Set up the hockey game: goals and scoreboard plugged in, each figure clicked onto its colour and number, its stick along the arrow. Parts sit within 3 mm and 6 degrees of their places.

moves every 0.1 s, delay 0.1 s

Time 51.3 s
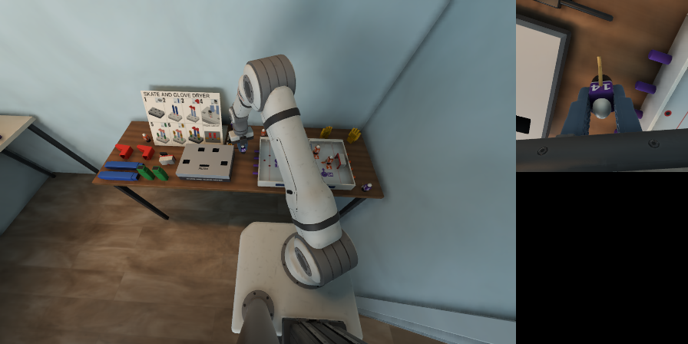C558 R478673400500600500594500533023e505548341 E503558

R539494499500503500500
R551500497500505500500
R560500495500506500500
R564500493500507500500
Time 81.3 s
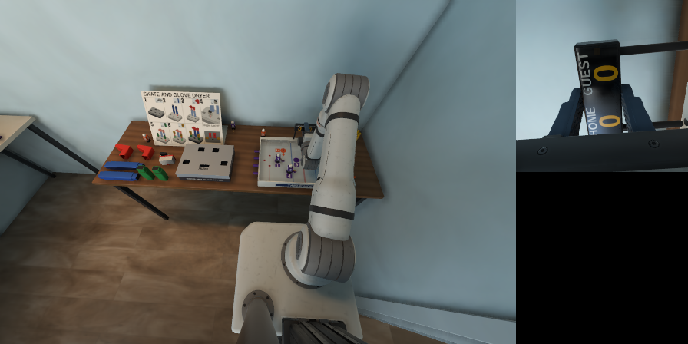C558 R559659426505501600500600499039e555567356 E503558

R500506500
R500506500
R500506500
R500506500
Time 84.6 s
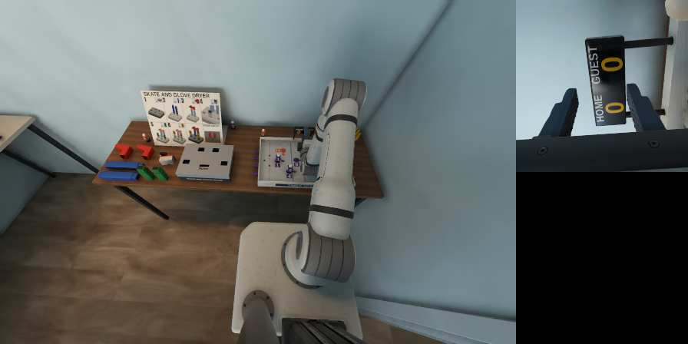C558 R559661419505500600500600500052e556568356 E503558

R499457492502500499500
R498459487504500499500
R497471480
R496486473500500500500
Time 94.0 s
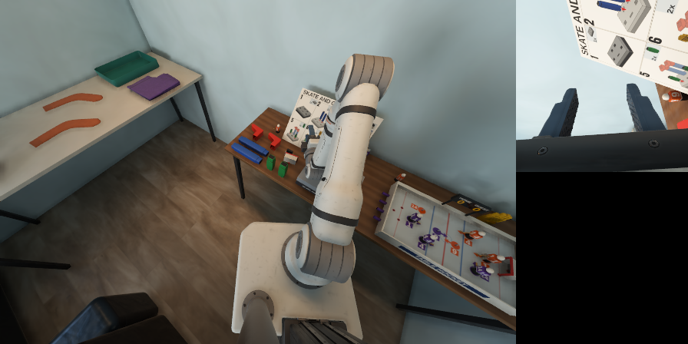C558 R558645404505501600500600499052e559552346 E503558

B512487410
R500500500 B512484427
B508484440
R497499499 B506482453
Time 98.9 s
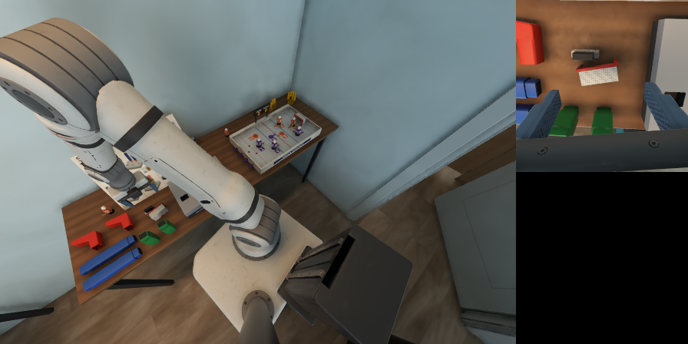C558 R381662319496600501569501573090e437528303 E451558

R499541492
R500533498
R500522499
R500510499
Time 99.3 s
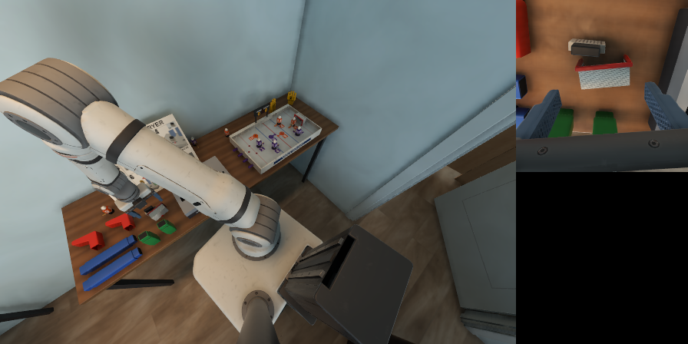C558 R381676317501600500567500574090e427537305 E451558

hold
hold
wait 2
R502506500
R503514500
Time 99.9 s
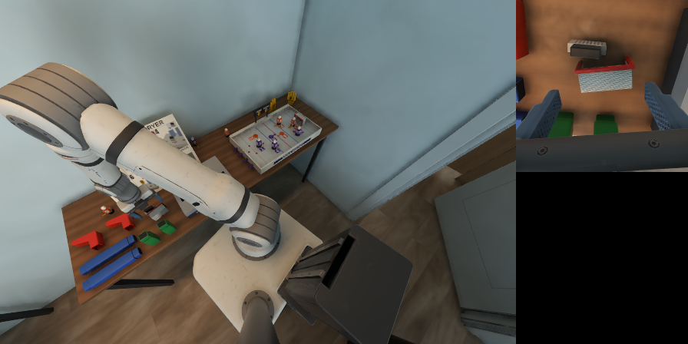C558 R381676317500600500567500574090e426538305 E451558

R503523499
R502528499
R502526499
R501521500500500500489
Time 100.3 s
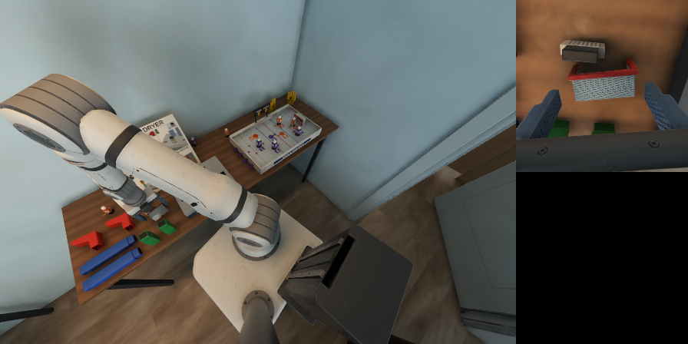C558 R382686316500600500567500574090e421545307 E451558

R500515500
R500511500
R500506500
hold
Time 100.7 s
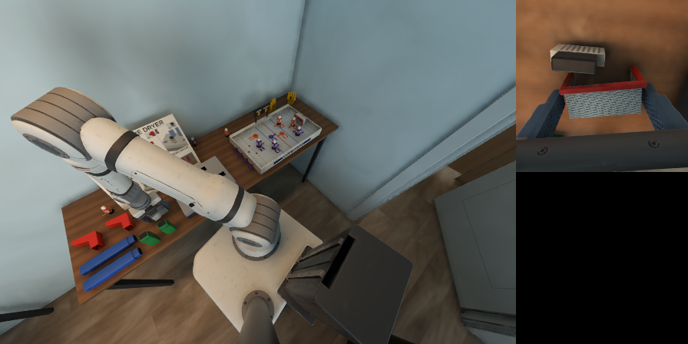C558 R382693316500600500567500574079e418549307 E451558

hold
R500500500500500500460
R500500500500500500460
R500500500500500500460
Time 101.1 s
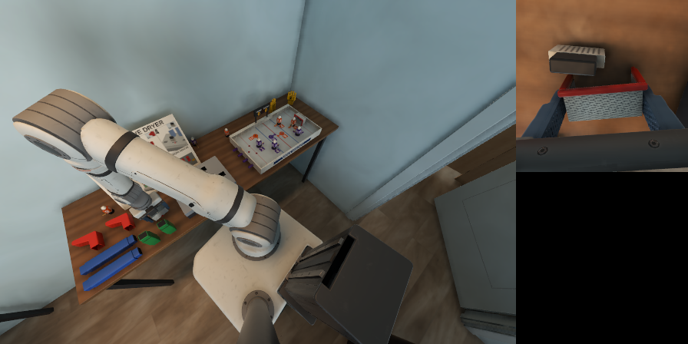C558 R382693316500600500567500574068e418549308 E451558

R500499500500500500490
R500499500500500500490
R500500500500500500490
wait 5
R500491500
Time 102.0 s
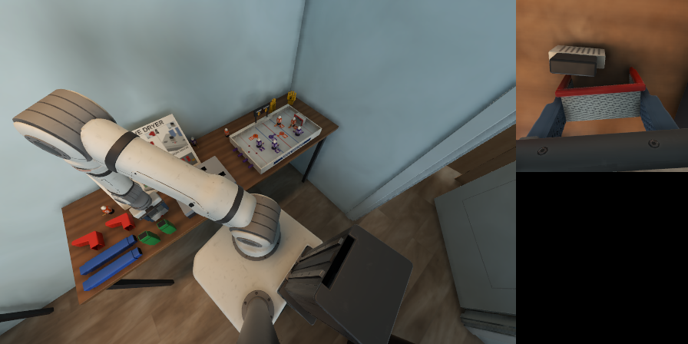C558 R382693316500600500567500574067e418549308 E451558

R500481500
R500468500
R502460501
R508460506500501500500
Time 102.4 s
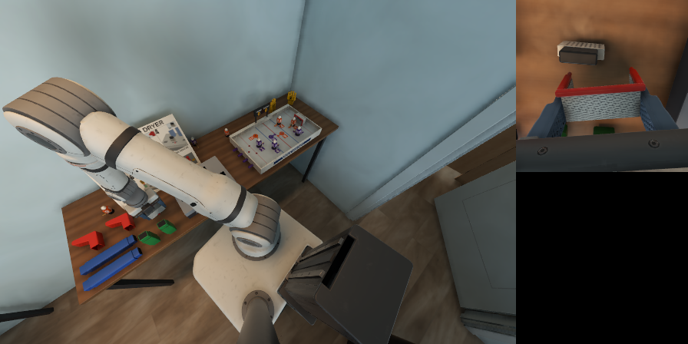C558 R382681317500600500567500574067e425540306 E451558

R516466513500504500500
R528476525500508500500
R539486534500513500500
R546495539501519500500
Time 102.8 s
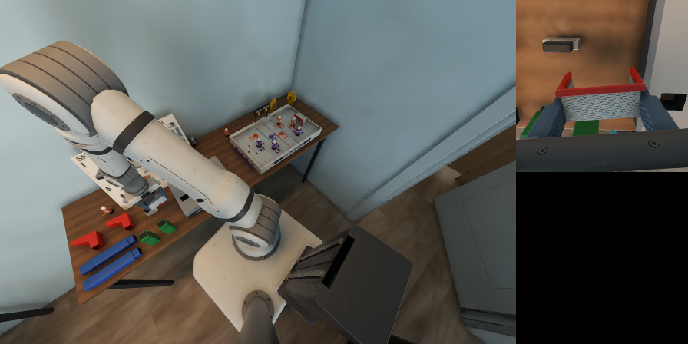C558 R393670326499600500575501566067e436531310 E451558

R548499541501524499500
R548500541501527499500
R548500542501528499500
R549500542501528499500
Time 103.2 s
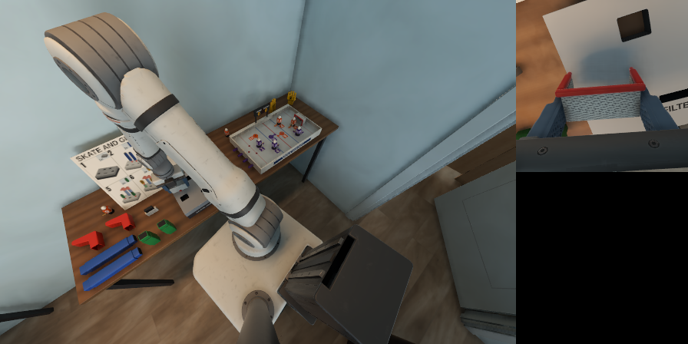C558 R415670345500600500595500530067e447528320 E451558

R549500542500527500500
R549500542500527500500
R549500542501528499500
R548500542501528499500
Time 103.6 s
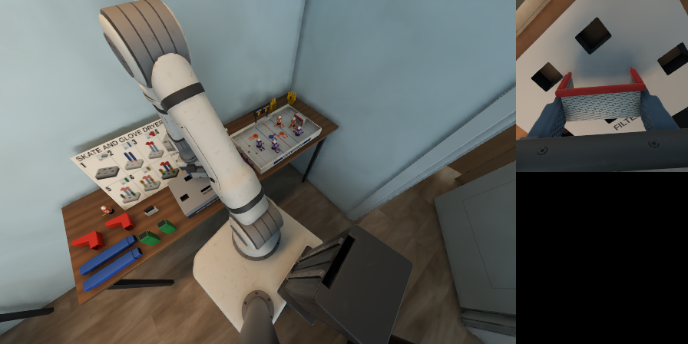C558 R433670361500600500600500495067e458527331 E451558

R548500542501528499500
R549500542501528499500
R549500542500528499500
R548500543500527499500
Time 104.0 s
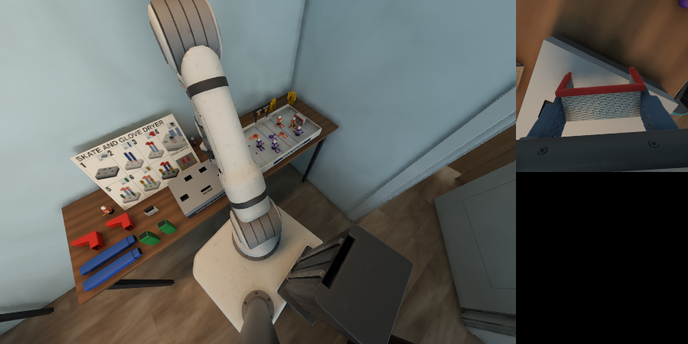C558 R453670378501600500590500456067e471528341 E451558

R549501543501527499500
R549500543501525499500
R548501541500521499500
R543504538500515499500
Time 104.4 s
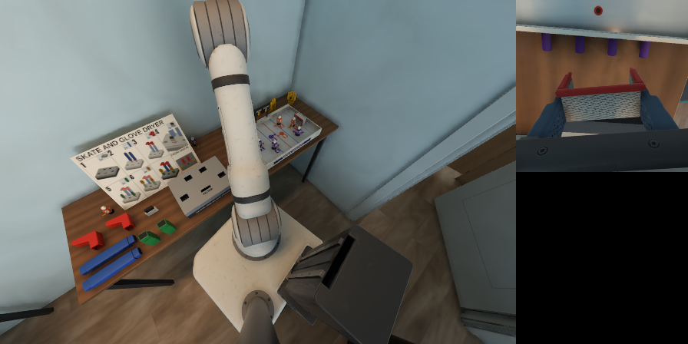C558 R474670396501600500569499428067e483532349 E451558

R537508533501509499500
R526516523501505499500
R515522514
R506522507
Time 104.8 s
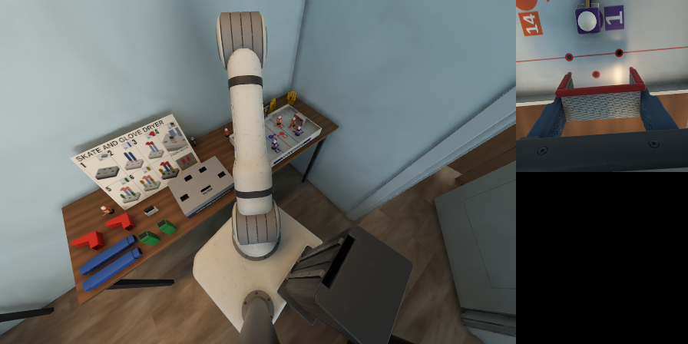C558 R485676406502600500562499422067e489539357 E451558

R502518502500500500500
R500510500
hold
hold
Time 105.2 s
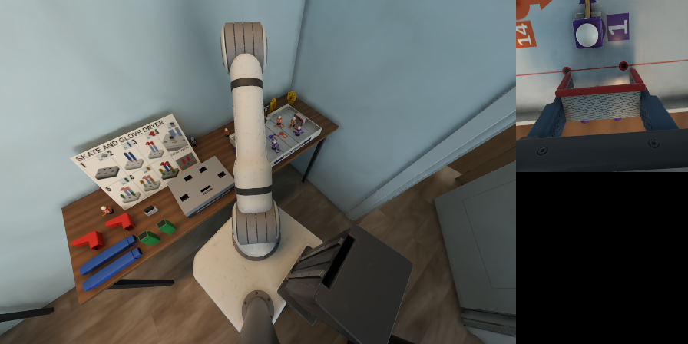C558 R486681407502600500562499422067e490542360 E451558

hold
R500500500
R499502501
R498503502500500501500
R498504502
R498505502501500501500
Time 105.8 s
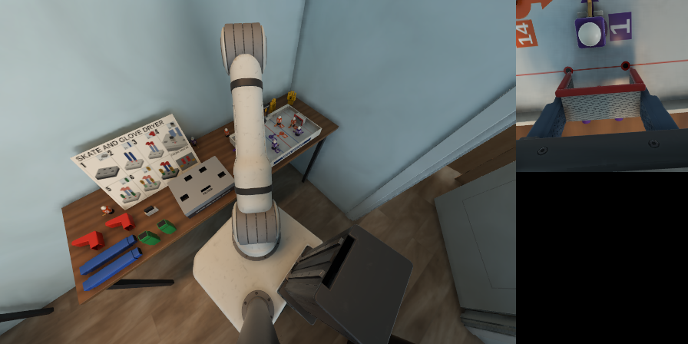C558 R485682407501600500562499422067e490543361 E451558

R498505501
R499505501
R500505500
R500506500
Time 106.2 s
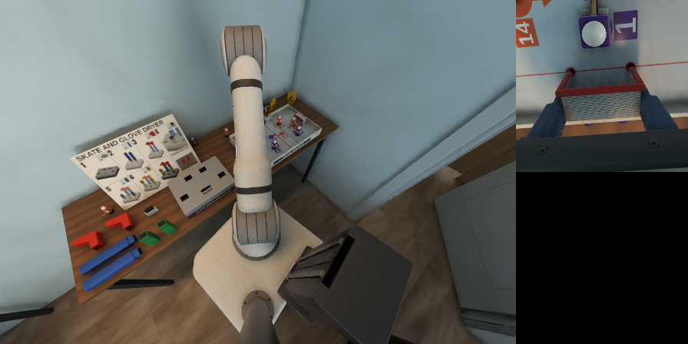C558 R485684408500600501562500422067e489544362 E451558

R500506500
R500506500
R500507500
R500508500
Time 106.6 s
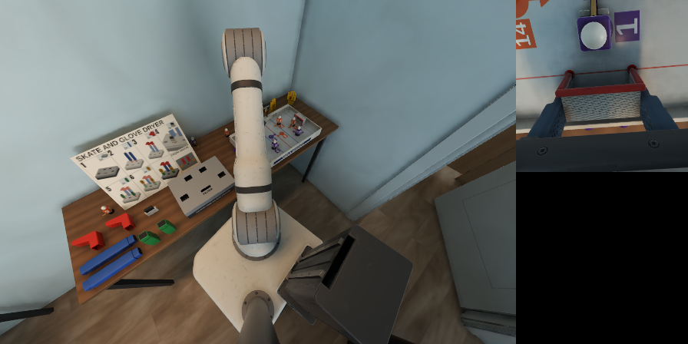C558 R485686408501600501562500422067e489546364 E451558

R500508500
R500510500
R500500501
hold
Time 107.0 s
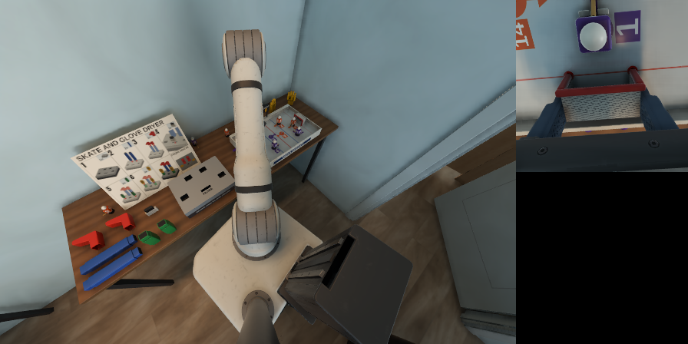C557 R485687408500600501562500422067e489546364 E451558

hold
hold
hold
hold
hold
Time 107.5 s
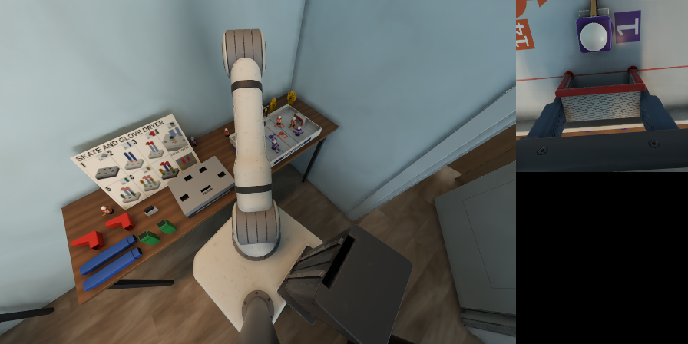C558 R485687408500600500562500422067e489546364 E451558

R501499500
hold
hold
R500499500500500500512
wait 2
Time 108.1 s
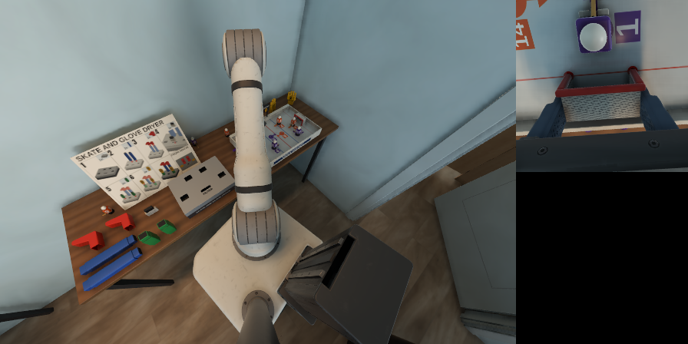C558 R485687408500600500562500422068e489546364 E451558

R500499500
hold
hold
R500495500
R500487500
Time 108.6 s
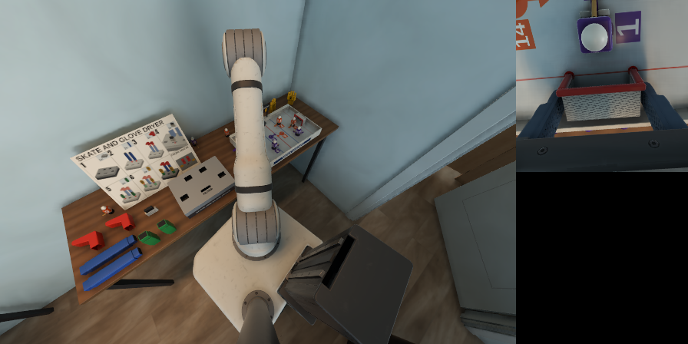C558 R485686408500600500562500422079e489545363 E451558

R499479501
R496476504
R490479510500495500500
R482486518500487500500
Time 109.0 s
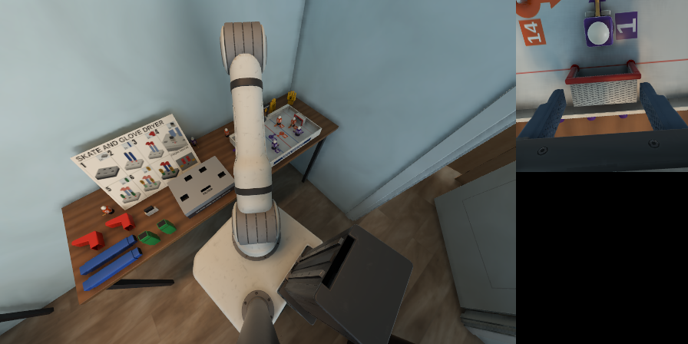C558 R484678409500600501563500422079e489540359 E451558

R476492523500478500465
R475496526500470500500
R475497526500466500500
R475498525500464500500
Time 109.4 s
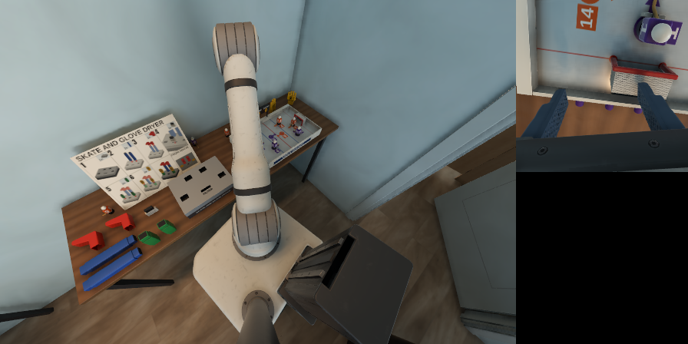C558 R473674420500600501589500454061e483544361 E451558

R474499526500464500500
R474500526500464500500
R475500526500464500500
R475500525500464500500
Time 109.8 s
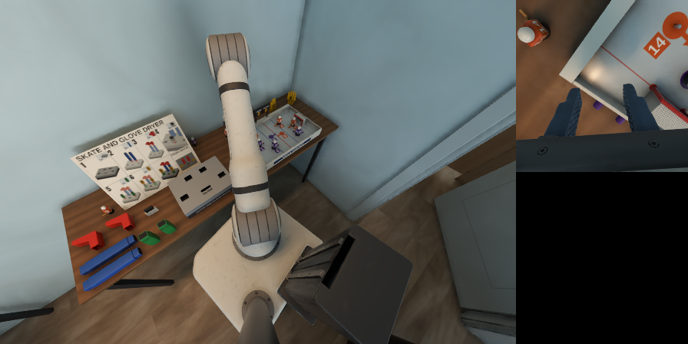C558 R463674429500600500600500499044e478551365 E451558

R475501525500467500500
R474501526500473501500
R478502524500482501500
R482502518500491500500
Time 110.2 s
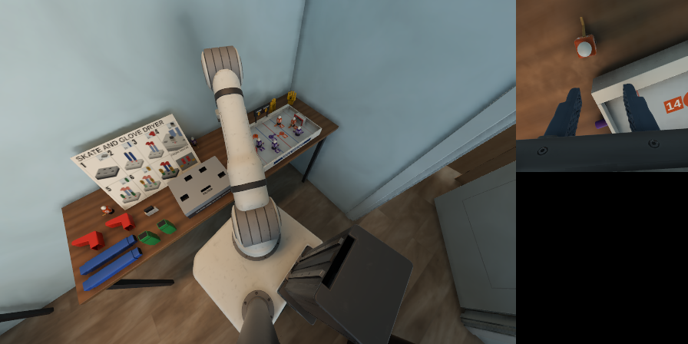C558 R452674440500600500591500541044e473560370 E451558

R489502511
hold
hold
hold
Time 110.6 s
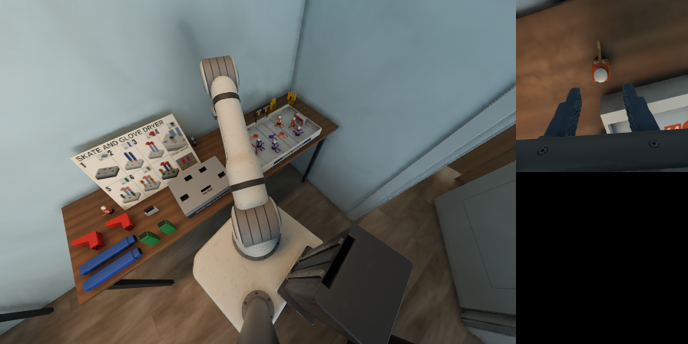C558 R448675444500600500589500545044e471563371 E451558

R500500500
R499503501
R498509502
R497518502
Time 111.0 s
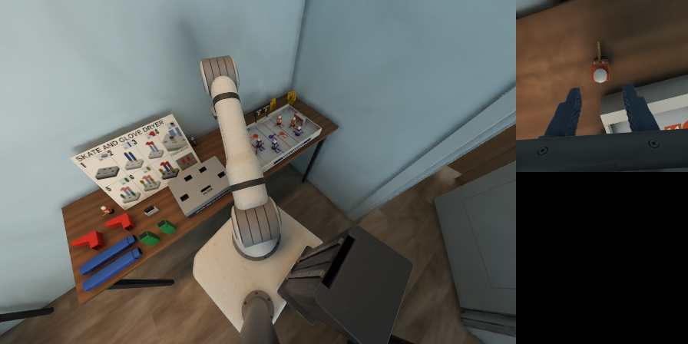C558 R448676444500600500589500545044e471565372 E451558

R497526502
R498528502
R499525501
R500519500500500500489
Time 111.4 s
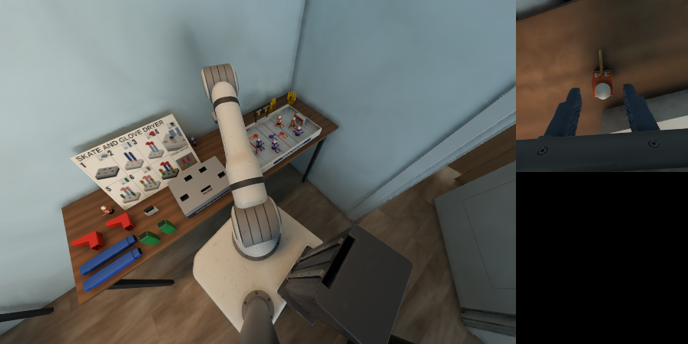C558 R447688445500600500589500545044e469572375 E451558

R500513500
R500509500
hold
hold
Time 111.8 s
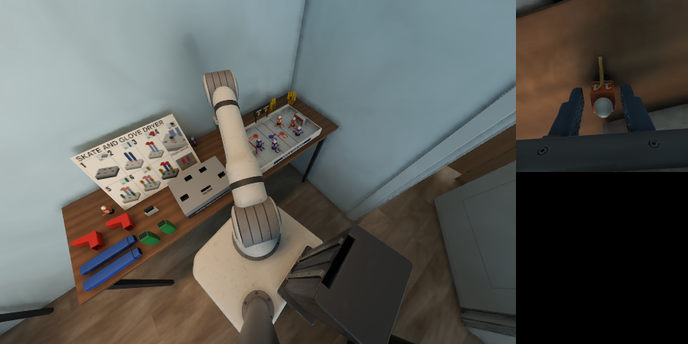C558 R447692445500600500589500545033e469575376 E451558

R500499499500500500467
hold
hold
R500500500
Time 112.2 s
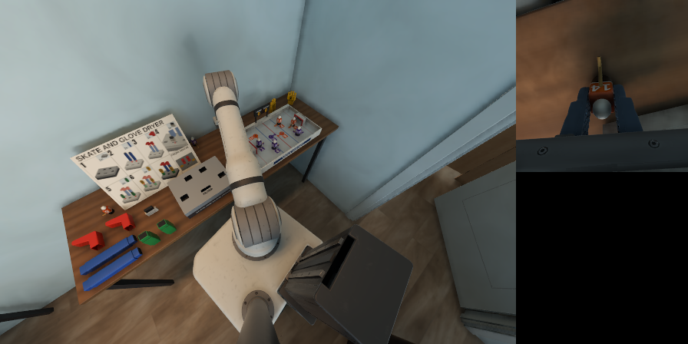C558 R447692445500600500589500545023e469575376 E451558

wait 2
R500492500
R501483500
R504472499500501500500
R508467498500503500500
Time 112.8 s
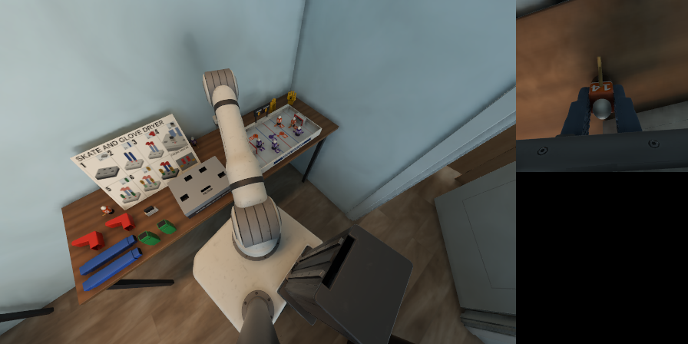C558 R447687445500600500589500545023e470571374 E451558

R511471498500509500500
R512479498500516500500
R513486498500523500500
R513489498500529500500
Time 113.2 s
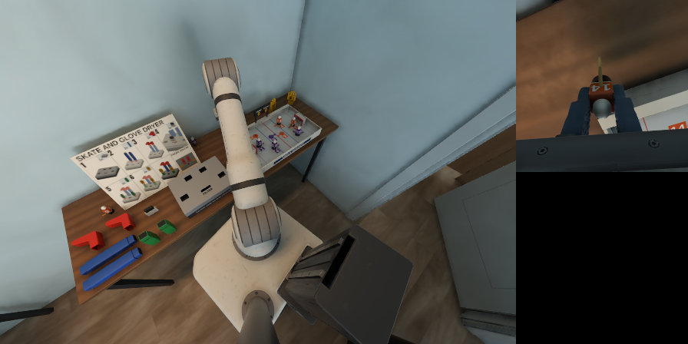C558 R452676444500600500596500530023e473563372 E451558

R513492497500533500500
R513493497500534500500
R514495497500534500500
R514495497500534500500
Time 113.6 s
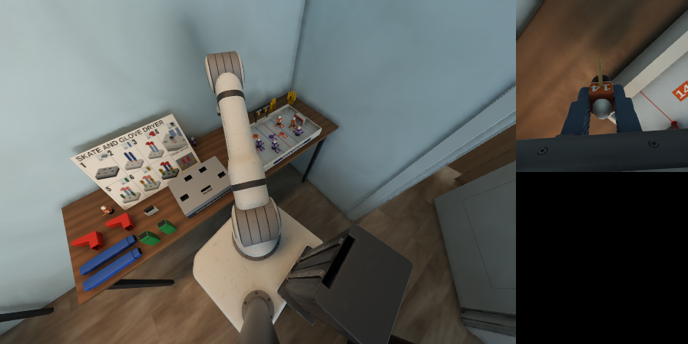C558 R458673443500600500597500476023e476559370 E451558

R514496498500534500500
R514497498500534500500
R515499497500534500500
R515499497500534499500
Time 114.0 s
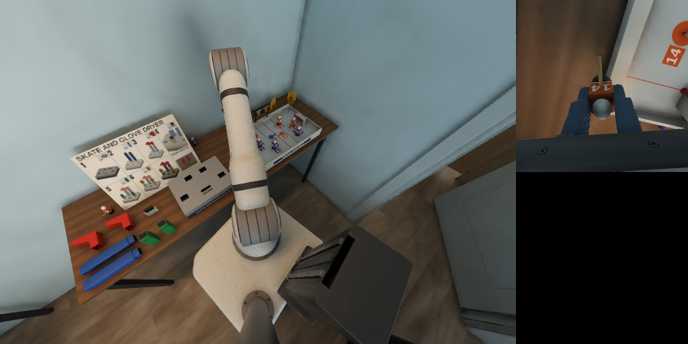C558 R463672442500600500578500438023e480557370 E451558

R514499497500534499500
R514499497500534500500
R515500497500534500500
R515500497500534500500
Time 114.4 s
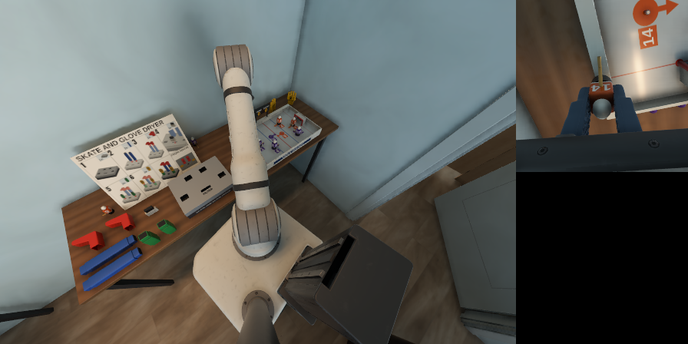C558 R469672441500600500539500408023e483555369 E451558

R515500497500534500500
R515500498500534500500
R514500498500534499500
R514500497500534499500
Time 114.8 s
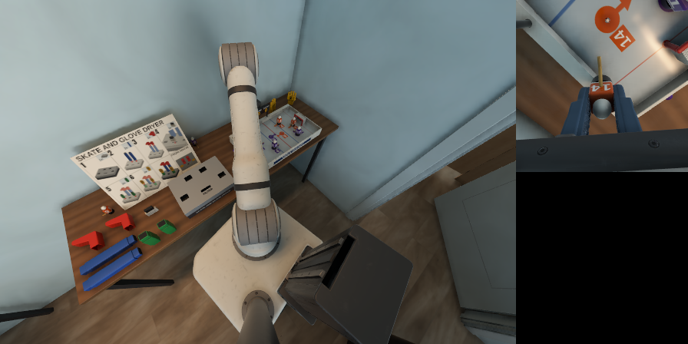C558 R476672440500600500490499400023e486554369 E451558

R514500497501534500500
R515501497501533500500
R516502497500532500500
R517503497500529500500
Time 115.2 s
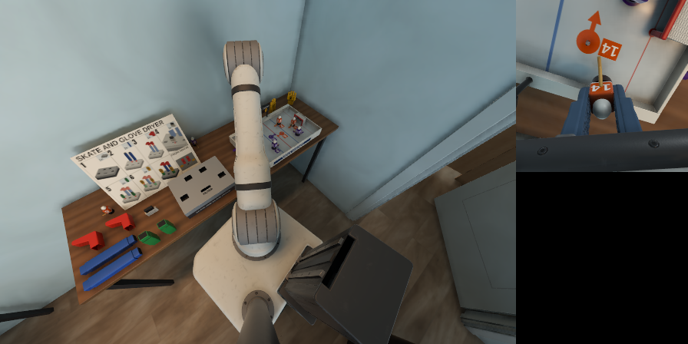C558 R482672439500600500445500417023e489553369 E451558

R519505496500523500500
R519508496500516500500
R516511497500509500500
R510512498
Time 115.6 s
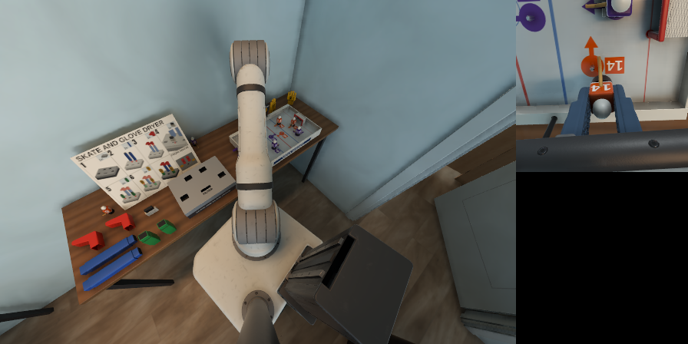C558 R490676437499600500422500438023e494554369 E451558

R505508499
hold
hold
hold
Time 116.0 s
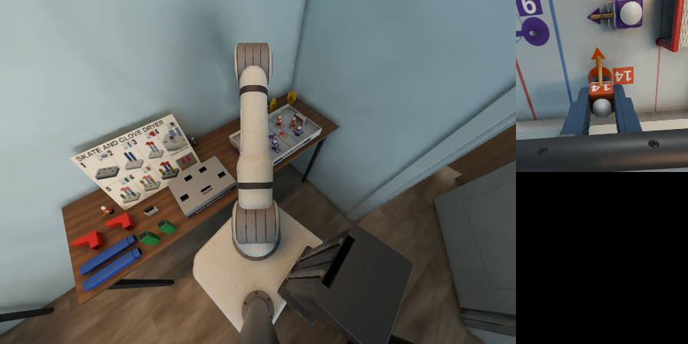C558 R491678437500600500421500438023e494555370 E451558

R500501500
R502503501
R502504502
R502505501
R500505500
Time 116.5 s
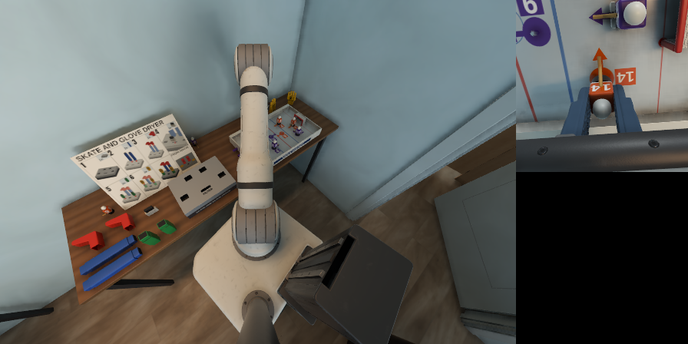C558 R492679438500600500422500438023e495556371 E451558

R500505500
R500505500
R500506500
R500506500
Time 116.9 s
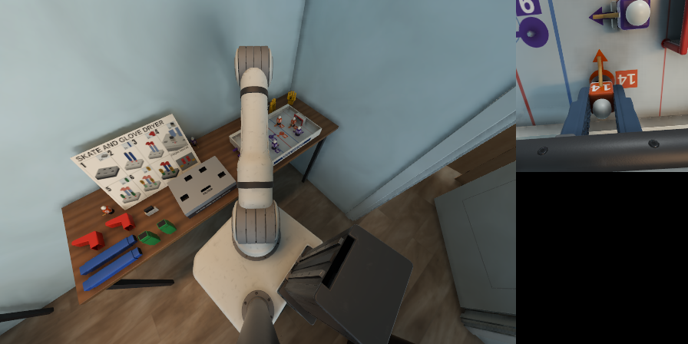C558 R492681438499600500422500438023e495558372 E451558

R500505500
R500505500
R500506500
R500508500
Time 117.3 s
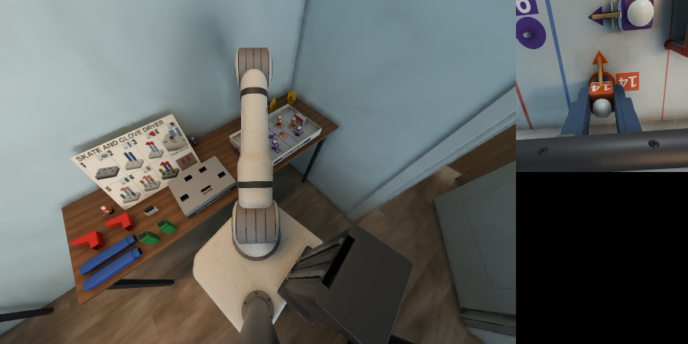C558 R492683438500600500422500438023e495559373 E451558

R500509501
R500512501
R500501501500500500500
hold
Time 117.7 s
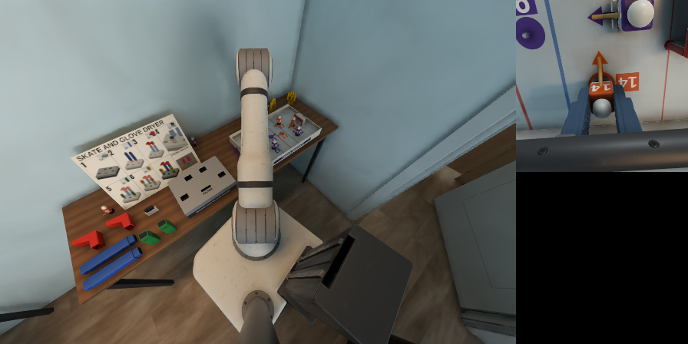C557 R492683439499600501422500438023e495558373 E451558

hold
hold
hold
hold
R500500501
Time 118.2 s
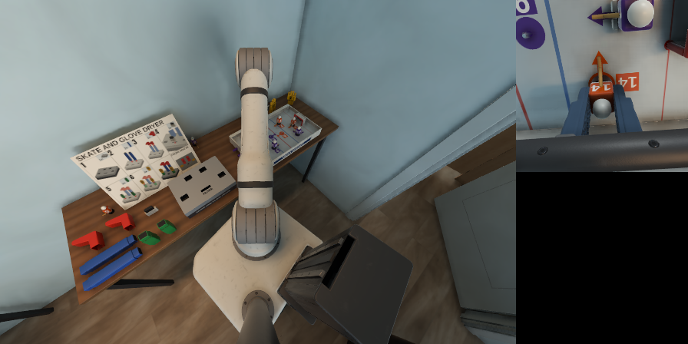C558 R492683438499600501422500438023e495558372 E451558

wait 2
R500499501499501500513
hold
R500499501500500500500
hold
R501500499
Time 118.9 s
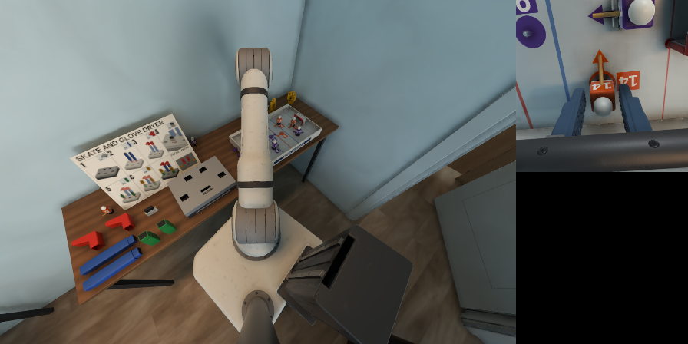C558 R492683438499600501422500438036e495558372 E451558

hold
R500496499
R500488500
R500478500
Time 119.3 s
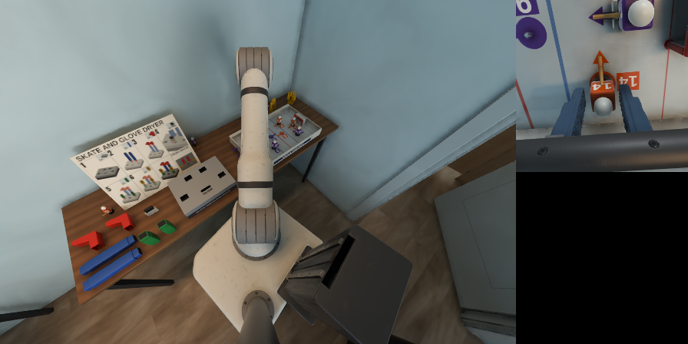C558 R492681438499600501421500438036e495557371 E451558

R500471500
R494473499501499500508
R484482498501496501500
R468491496501491504500
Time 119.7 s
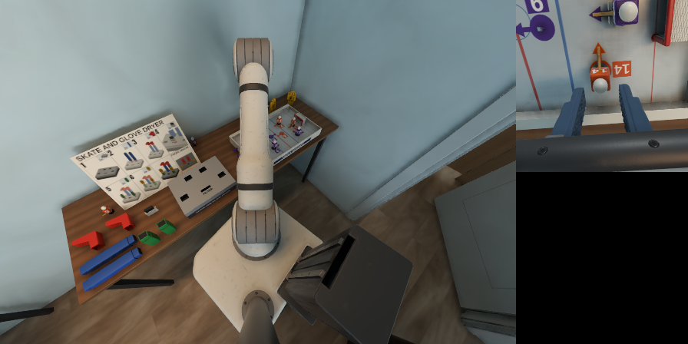C558 R489671437498600502423500436037e493550367 E451558

R453497494500486508500
R442499492500482511500
R436500491502479514500
R433499491504477516500
